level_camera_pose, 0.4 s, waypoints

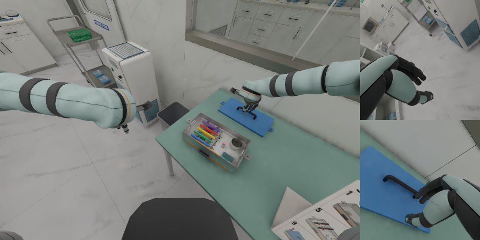R 359 470 439, 0 100 -1, 87 0 49, 33, tips 13 16 105, 18 62 106, 3 62 105. L -204 354 246, 0 100 0, 76 0 -65, 24, tips 12 -21 105, 18 -57 105, 4 -57 105. Base. Head 0 44. Camera 580, 0 78 62, 100 0 0
R590618360500600499587500549033t500500500i500500500m500500500 L449589311500600500576500435024t500500500i500500500m500500500 B500500500 E500500

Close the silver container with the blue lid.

R603628375500600499576500565033i501500500m500501500 L449589311500600500576500435023
